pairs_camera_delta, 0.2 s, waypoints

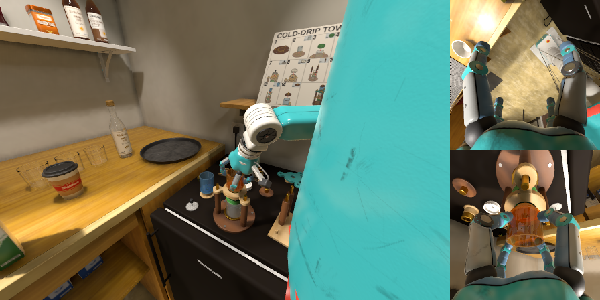R 34 86 477, -21 66 72, -93 -36 6, 56, tips 0 -34 123, 35 0 123, 0 35 123, -35 0 123. L -395 0 38, 0 91 42, 53 -36 77, 126, tips 0 73 123, 73 0 123, 0 -73 123, -73 0 123. Base. Head -58 25. Camera 445, 0 -91 -42

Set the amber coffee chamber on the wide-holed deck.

R: position x=+1 y=+6 z=+3 grip=-15 thumb thumb_x=+0 thumb_y=+9 thumb_z=-2 index index_x=-12 index_y=-3 index_z=-3 middle middle_x=+0 middle_y=-12 middle_z=-3 ring ring_x=+12 ring_y=-3 ring_z=-3 | L: position x=+0 y=+0 z=+0 | base forward=+0 left=+0 turn_left=+0.0
